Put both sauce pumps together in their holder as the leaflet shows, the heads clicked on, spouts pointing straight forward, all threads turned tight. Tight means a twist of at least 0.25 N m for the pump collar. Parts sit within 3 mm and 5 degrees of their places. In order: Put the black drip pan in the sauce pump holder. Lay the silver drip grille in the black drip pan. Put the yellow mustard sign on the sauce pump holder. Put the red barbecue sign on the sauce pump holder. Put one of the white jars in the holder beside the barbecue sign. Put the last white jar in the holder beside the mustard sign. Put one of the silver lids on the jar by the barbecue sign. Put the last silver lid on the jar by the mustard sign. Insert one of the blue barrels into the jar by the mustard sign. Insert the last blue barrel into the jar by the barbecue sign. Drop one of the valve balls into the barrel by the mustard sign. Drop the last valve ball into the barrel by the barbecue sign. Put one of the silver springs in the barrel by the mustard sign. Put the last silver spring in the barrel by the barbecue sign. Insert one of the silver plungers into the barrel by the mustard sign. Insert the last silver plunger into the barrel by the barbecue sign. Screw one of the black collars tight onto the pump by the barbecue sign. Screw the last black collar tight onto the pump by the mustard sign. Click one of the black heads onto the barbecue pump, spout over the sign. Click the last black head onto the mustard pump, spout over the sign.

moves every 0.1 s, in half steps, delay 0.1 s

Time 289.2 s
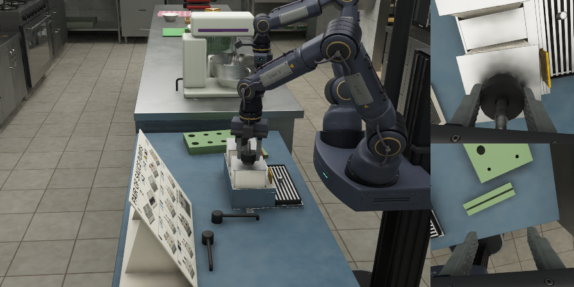C524 R543641710500600500508500600061e617557709 L528668601500600500596500472048e580566562

L503500498500610500500
L502500499500610500500
L502500499500610500500
L502500499500610500500
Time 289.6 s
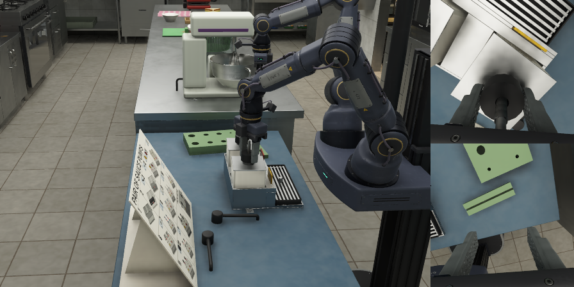C524 R543641710500600500508500600061e617557709 L528668601500600501548501412048e579569557

L502500499500604500500
L502500499500566500500
L502500499500528500500
hold
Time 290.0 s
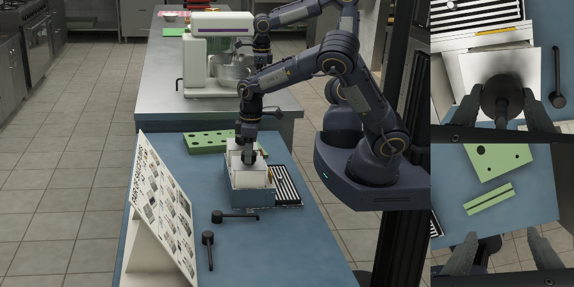C524 R543641710500600500508500600061e617557709 L528668601500600501483501401048e577572553

hold
L502500499500500500511
hold
hold
hold
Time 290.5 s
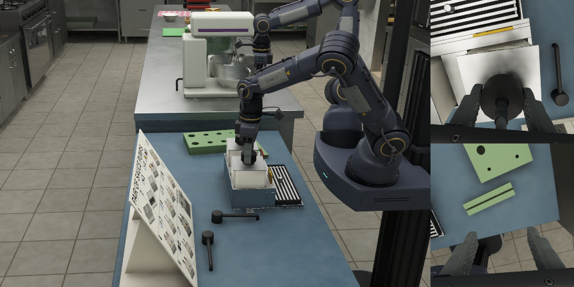C524 R543641710500600500508500600061e617557709 L528669601500600501481501402057e577572553

L502498499500492500500
L502498499500456500500
L502498499500416500500
L502498499500392500500
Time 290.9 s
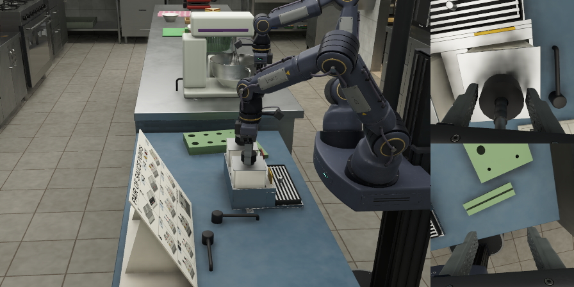C524 R543641710500600500508500600061e617557709 L528669601500600501492501400059e577572553

L503498501499390498500
L502500499499388498500
L502500499500388500500
L502498499500390500500
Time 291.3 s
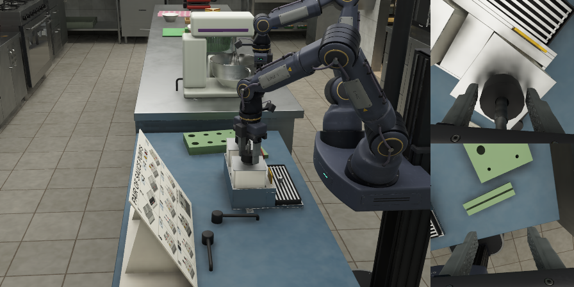C524 R543641710500600500508500600061e617557709 L528669601500600501565500424059e579568558

L503498501500388500500
L502498499500388500500
L503498498499390498500
L502498499499388498500
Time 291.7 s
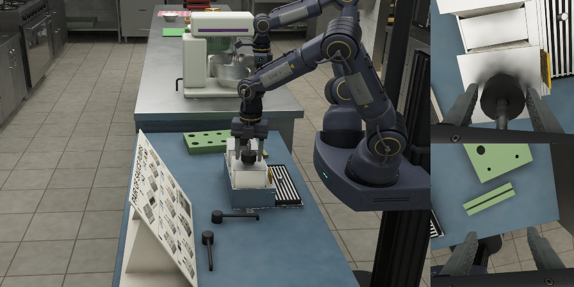C524 R543641710500600500508500600061e617557709 L528669601500600501600500493059e581566564

L500500500499388498500
L502500499500390500500
L503498498500390500500
L503498498500390500500
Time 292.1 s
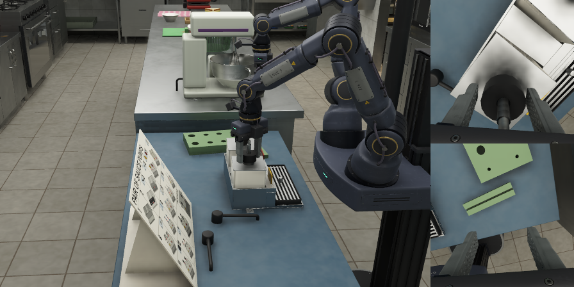C524 R543641710500600500508500600061e617557709 L528669601500600500575500566059e583564569

L502498499499390498500
L502500499499390498500e507494540
L502500499500388500500
L503498501498390501500
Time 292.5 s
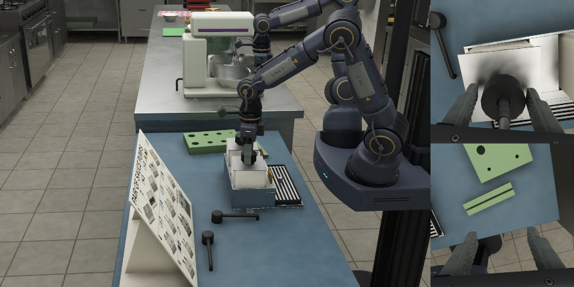C524 R543641710500600500508500600061e617557709 L528669601501600500505500600059e584562576

L502498499500388500500
L502498499500390500500
L502500499500390500500
L503500501500390500500
